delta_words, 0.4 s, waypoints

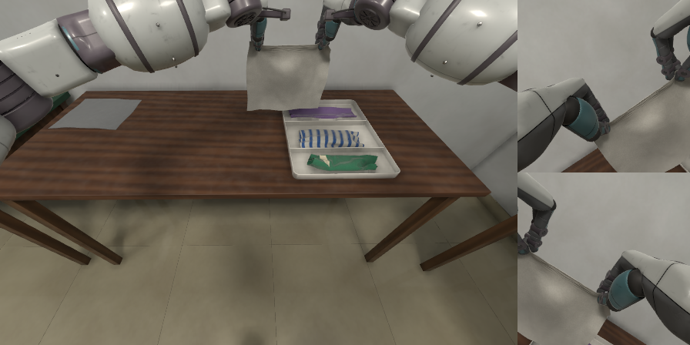R 201 198 729, -7 86 50, -10 -50 86, 0, tips 22 49 153, 30 64 155, 6 60 154. L 0 198 725, 5 87 49, -9 50 -86, 0, tips 21 -46 153, 26 -61 154, 6 -58 153. Base. Head 0 49. Camera 1323, 0 75 66, 100 0 0

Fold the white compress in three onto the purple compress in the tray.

R right 42 down 1 away 31 cw 1 open 1t501512496i499490496m500497498 L right 41 away 30 tipaway 0t503477492i503517493m501505498 B500500500 E500500
